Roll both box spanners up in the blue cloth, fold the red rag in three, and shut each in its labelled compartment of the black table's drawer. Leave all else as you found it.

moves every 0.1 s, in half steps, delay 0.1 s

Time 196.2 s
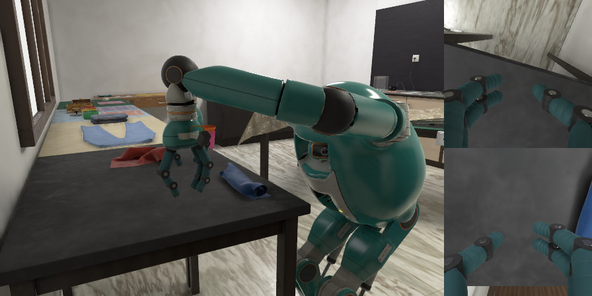C513 R476558471500600500589500546035t500473645i512526647m488526647e489514544 L479559420500600501420501440036t500527646i512474647m488474646e552518410

hold
B501498498
B502494495
B504490492
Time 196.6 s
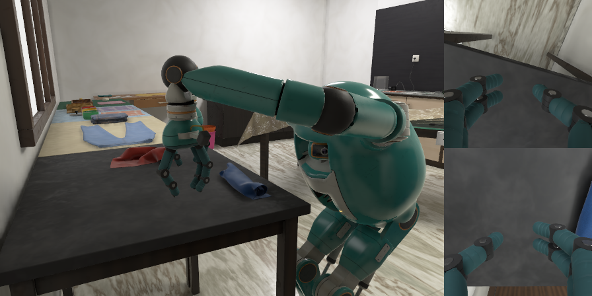C513 R476558472500600500589500545035t500473645i512526647m488526647e489514544 L479559420500600500420500440036t500527646i512474647m488474646e552518411

B506485489
B507481485
B508478482
B510475480
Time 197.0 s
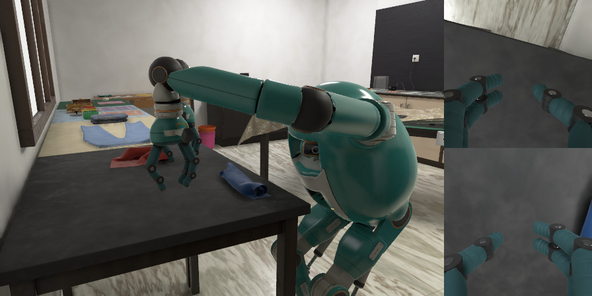C513 R469558482500600500591500542035t500473645i512526647m488526647e485514553 L469559431500600500418500443036t500527646i512474647m488474646e543518417

B511471478
L498500500 B512468475
B512466473
B513464471
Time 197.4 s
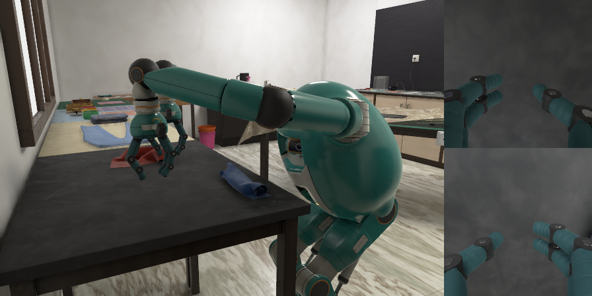C513 R456558502500600500594500535035t500473645i512526647m488526647e478514570 L453559451500600500414500449036t500527646i512474647m488474646e527518431

B513463470
B514462470
B514461469
B514461469
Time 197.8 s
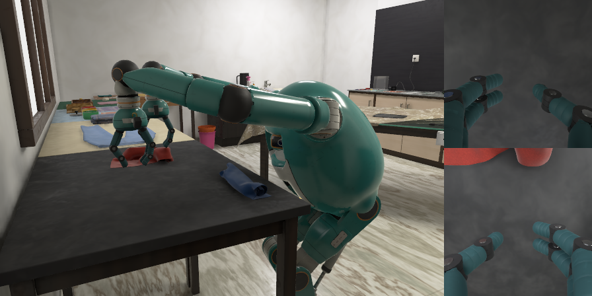C513 R443558529500600500596500527035t500473645i512526647m488526647e471514594 L435559478500600500410500457036t500527646i512474647m488474646e507518451

B514462470
B513464471
B513465472
B512466473
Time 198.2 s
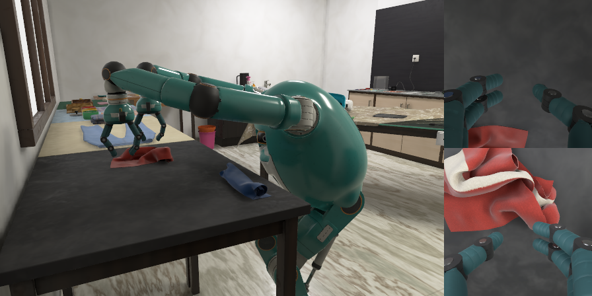C513 R432558556500600500598500518035t500473645i512526647m488526647e465514619 L419559506500600500406500465036t500527646i512474647m488474646e488518474

B512468475
B511472478
B509475480
B508478482
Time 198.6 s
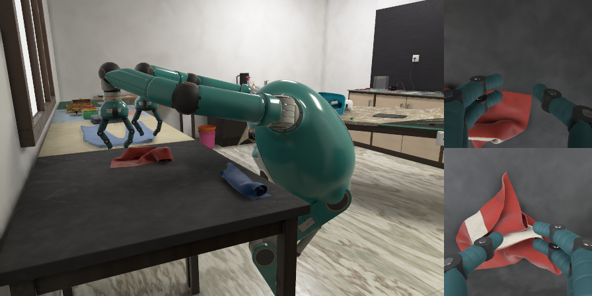C513 R424558580500600500599500511035t500473645i512526647m488526647e463514641 L409559531500600500404500472036t500527646i512474647m488474646e474518494

B507482485
B505486489
B504490492
B502495496
